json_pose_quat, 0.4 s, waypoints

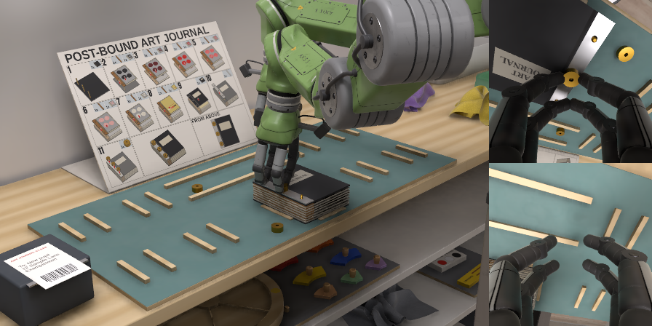R 560 -107 85, 0 0 -100, 27 -96 0, 32, tips 18 -24 147, 18 24 146, -18 24 146, -18 -24 147. L 411 52 65, 11 5 -99, -42 91 -1, 14, tips 18 15 145, 18 -14 145, -18 -5 142, -18 5 142. Base. Camera -495 939 626, 69 -62 -38, -67 -74 -2
{"right": {"position": [0.560, -0.107, 0.085], "rotation": [0.001, -0.991, -0.136, -0.001], "gripper": 0.032, "thumb": [0.018, -0.024, 0.147], "index": [0.018, 0.024, 0.146], "middle": [-0.018, 0.024, 0.146], "ring": [-0.018, -0.024, 0.147]}, "left": {"position": [0.411, 0.052, 0.065], "rotation": [0.060, -0.213, 0.975, 0.010], "gripper": 0.014, "thumb": [0.018, 0.015, 0.145], "index": [0.018, -0.014, 0.145], "middle": [-0.018, -0.005, 0.142], "ring": [-0.018, 0.005, 0.142]}, "base": [0.000, 0.000, 0.000]}

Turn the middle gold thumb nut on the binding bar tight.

{"right": {"thumb": [0.019, -0.024, 0.147]}, "left": {"position": [0.411, 0.046, 0.062], "rotation": [0.061, -0.028, 0.998, 0.002], "gripper": 0.000, "thumb": [0.018, -0.008, 0.134], "index": [0.018, 0.017, 0.128], "middle": [-0.018, 0.016, 0.129], "ring": [-0.018, -0.017, 0.129]}}
